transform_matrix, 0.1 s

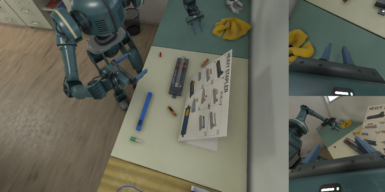R 460 -94 303, -14 97 -20, 98 11 -16, 110. L 370 488 66, 56 -4 -83, -56 -76 -33, 34. Base. Camera 881 -312 851, -43 23 -88, 64 76 -11
right matrix: 0.128 0.982 -0.142 0.460 0.222 0.111 0.969 -0.094 0.967 -0.156 -0.204 0.303; gripper: 0.110
left matrix: 0.615 -0.555 0.560 0.370 -0.647 -0.761 -0.044 0.488 0.451 -0.335 -0.828 0.066; gripper: 0.034
base: 0.000 0.000 0.000

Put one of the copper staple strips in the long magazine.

right matrix: 0.128 0.982 -0.142 0.460 0.222 0.112 0.969 -0.094 0.967 -0.155 -0.204 0.303
left matrix: 0.580 -0.571 0.581 0.418 -0.704 -0.710 0.004 0.500 0.410 -0.411 -0.814 0.067
